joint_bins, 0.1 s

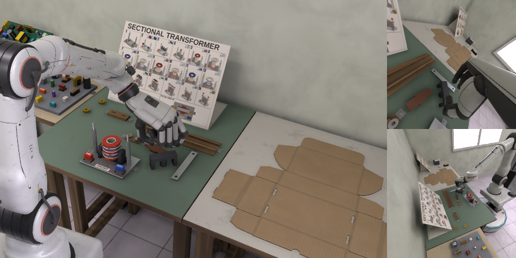R joints -1 -1 122 -70 79 85, 488 -152 73, -4 -10 -99, 8 -99 9, 26, tips 23 32 157, 24 98 157, 9 62 105, -14 57 94, -31 55 85. Torso joints 357. Base. Camera -479 -549 899, 77 24 -58, 33 -94 5

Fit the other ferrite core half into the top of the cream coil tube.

129 135 120 130 140 129 42 128 128 128 128 128 128 128 128 128 128 128 128 128 128 128 128 128 128 128
